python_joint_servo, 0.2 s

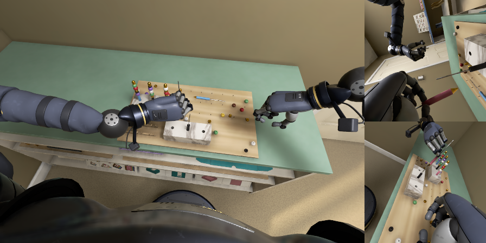R joints 27 59 -24 120 93 -79 -33, 404 -221 161, -6 2 -100, 24 97 0, 10, tips 18 29 106, 18 65 108, 6 44 74, -10 40 66, -22 39 60. L joints 76 59 -114 138 -43 -33 38, 436 56 196, 91 -26 -33, 21 96 -17, 0, tips 18 -35 105, 19 -55 107, 7 -45 62, -10 -43 56, -22 -41 51. Torso joints 714. Base. Head 8 60. Camera 116 10 608, 50 7 -86, 14 -99 0
right.servo_j([0.464, 1.037, -0.419, 2.090, 1.615, -1.382, -0.582])
right.gripper.move(0.010)
right.move_thumb(0.018, 0.029, 0.106)
right.move_index(0.018, 0.065, 0.108)
right.move_middle(0.006, 0.044, 0.074)
right.move_ring(-0.010, 0.040, 0.066)
right.move_little(-0.022, 0.039, 0.060)
left.servo_j([1.318, 1.032, -1.983, 2.404, -0.747, -0.568, 0.655])
left.gripper.move(0.000)
left.move_thumb(0.018, -0.035, 0.105)
left.move_index(0.019, -0.055, 0.107)
left.move_middle(0.007, -0.045, 0.062)
left.move_ring(-0.010, -0.043, 0.056)
left.move_little(-0.022, -0.041, 0.051)
torso.move(0.714)
base.move(0.000, 0.000, 0.000)
head.move(0.143, 1.044)

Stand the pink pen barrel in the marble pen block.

right.servo_j([0.465, 1.037, -0.419, 2.092, 1.614, -1.382, -0.579])
right.gripper.move(0.009)
right.move_thumb(0.019, 0.029, 0.107)
right.move_little(-0.021, 0.039, 0.059)
left.servo_j([1.203, 1.138, -1.946, 2.381, -1.065, -0.424, 0.735])
left.move_thumb(0.019, -0.043, 0.101)
left.move_index(0.020, -0.047, 0.103)
left.move_ring(-0.010, -0.042, 0.056)
left.move_little(-0.021, -0.041, 0.051)
